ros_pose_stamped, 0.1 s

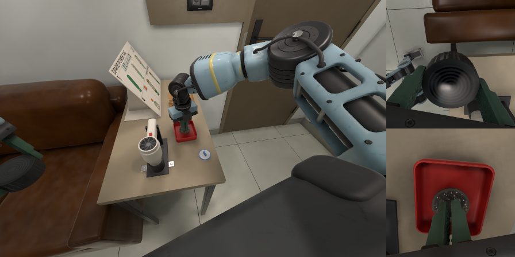R 592 -156 824, -1 0 -100, 13 -99 0, 5. L 451 259 1007, 0 1 -100, 87 -49 0, 68. Base. Head -23 48. Camera 202 -31 1262, 62 -27 -74, -40 -92 0
right_pose: {position: {x: 0.5920, y: -0.1556, z: 0.8244}, orientation: {x: 0.998, y: 0.064, z: -0.004, w: 0.001}}
right_gripper: {position: 0.0048}
left_pose: {position: {x: 0.4513, y: 0.2591, z: 1.0069}, orientation: {x: -0.862, y: -0.507, z: -0.002, w: 0.004}}
left_gripper: {position: 0.0677}
base: {forward: 0.0000, left: 0.0000, turn_left: 0.000}
head: {pan: -0.407, tilt: 0.831}

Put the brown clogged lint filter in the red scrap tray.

right_pose: {position: {x: 0.5922, y: -0.1555, z: 0.8071}, orientation: {x: 0.998, y: 0.064, z: -0.002, w: 0.000}}
right_gripper: {position: 0.0005}
left_pose: {position: {x: 0.4514, y: 0.2591, z: 1.0067}, orientation: {x: -0.862, y: -0.507, z: -0.002, w: 0.004}}
left_gripper: {position: 0.0583}
base: {forward: 0.0000, left: -0.0001, turn_left: 0.000}
